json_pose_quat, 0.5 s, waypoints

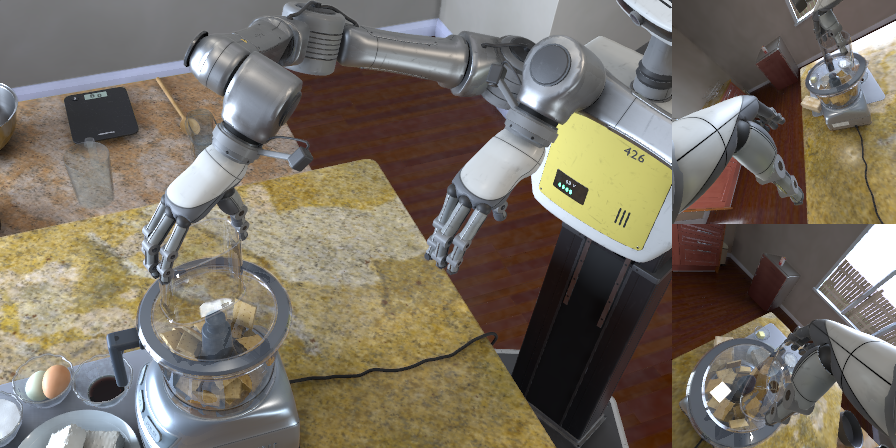R 776 -237 389, 2 1 -100, 99 -13 2, 104, tips 9 -8 133, 26 116 132, 7 119 134, -11 116 131. L 527 0 440, 0 0 -100, -100 0 0, 104, tips 9 10 133, 25 -112 135, 7 -113 135, -11 -113 131. Camera 1173 376 1157, -52 -49 -70, -72 70 4
{"right": {"position": [0.776, -0.237, 0.389], "rotation": [0.002, 0.753, 0.658, 0.011], "gripper": 0.104, "thumb": [0.009, -0.008, 0.133], "index": [0.026, 0.116, 0.132], "middle": [0.007, 0.119, 0.134], "ring": [-0.011, 0.116, 0.131]}, "left": {"position": [0.527, 0.000, 0.440], "rotation": [0.000, 0.707, -0.707, -0.002], "gripper": 0.104, "thumb": [0.009, 0.010, 0.133], "index": [0.025, -0.112, 0.135], "middle": [0.007, -0.113, 0.135], "ring": [-0.011, -0.113, 0.131]}}

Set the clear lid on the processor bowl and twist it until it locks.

{"right": {"position": [0.774, -0.235, 0.385], "rotation": [0.004, 0.774, 0.632, 0.015], "gripper": 0.094, "thumb": [0.003, 0.029, 0.132], "index": [0.020, 0.091, 0.136], "middle": [0.007, 0.091, 0.136], "ring": [-0.005, 0.098, 0.134]}, "left": {"position": [0.527, 0.000, 0.441], "rotation": [0.000, 0.707, -0.707, 0.000]}}
